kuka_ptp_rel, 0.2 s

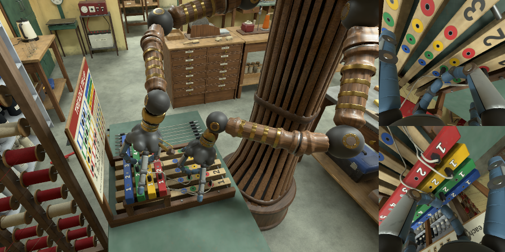R joints 20 83 -108 75 64 -69 92, 859 -92 204, 34 -16 -93, 83 -41 38, 3, tips 0 -12 162, 135 0 166, 0 11 162, -136 0 166. L joints 39 45 -95 100 32 -75 36, 675 9 87, 33 -17 -93, -83 42 -37, 4, tips 0 13 162, 136 0 166, 0 -11 161, -136 0 166. Torso joints 501. Base. Camera 1078 470 853, -51 -58 -63, -75 66 -1

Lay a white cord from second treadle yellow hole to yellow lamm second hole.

R: PTP_REL {A1 3.12, A2 2.36, A3 0.19, A4 5.29, A5 1.51, A6 -1.58, A7 3.19}
R: GRIP(15.3)
R: SET_thumb({thumb_x 0.0, thumb_y -1.0, thumb_z -0.1})
R: SET_index({index_x 1.6, index_y 0.0, index_z -1.5})
R: SET_middle({middle_x 0.0, middle_y 0.9, middle_z -0.1})
R: SET_ring({ring_x 0.5, ring_y 0.0, ring_z 0.9})
L: PTP_REL {A1 -0.91, A2 1.00, A3 0.14, A4 3.77, A5 0.85, A6 -3.50, A7 0.65}
L: GRIP(16.2)
L: SET_thumb({thumb_x 0.0, thumb_y 0.9, thumb_z 0.3})
L: SET_index({index_x 5.1, index_y 0.0, index_z -4.2})
L: SET_ring({ring_x -3.4, ring_y 0.0, ring_z -3.5})
SET_torso({t1 -2.5})
